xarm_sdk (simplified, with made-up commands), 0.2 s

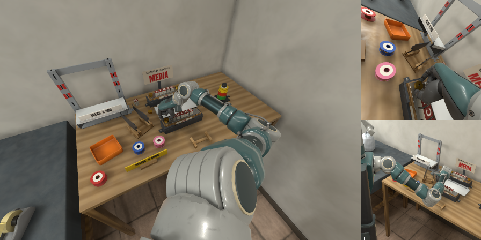R 315 -572 877, 1 1 -100, 100 7 1, 10, tips 15 30 124, 15 68 125, 6 43 74, -10 40 66, -22 39 60. Base. Head -72 47. Camera 75 -82 1446, 22 -65 -73, -95 -32 0
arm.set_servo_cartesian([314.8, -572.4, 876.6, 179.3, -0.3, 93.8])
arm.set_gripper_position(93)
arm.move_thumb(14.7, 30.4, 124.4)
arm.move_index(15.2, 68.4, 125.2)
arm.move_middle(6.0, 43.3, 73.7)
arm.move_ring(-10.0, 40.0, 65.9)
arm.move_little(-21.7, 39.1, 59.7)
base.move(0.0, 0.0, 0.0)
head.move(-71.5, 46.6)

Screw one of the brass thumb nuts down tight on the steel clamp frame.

arm.set_servo_cartesian([315.6, -572.4, 876.3, 179.3, -0.3, 92.3])
arm.set_gripper_position(0)
arm.move_thumb(16.7, 43.0, 120.4)
arm.move_index(17.1, 55.2, 122.1)
arm.move_middle(5.9, 43.6, 71.5)
arm.move_ring(-9.6, 40.1, 63.6)
arm.move_little(-20.6, 39.0, 57.5)
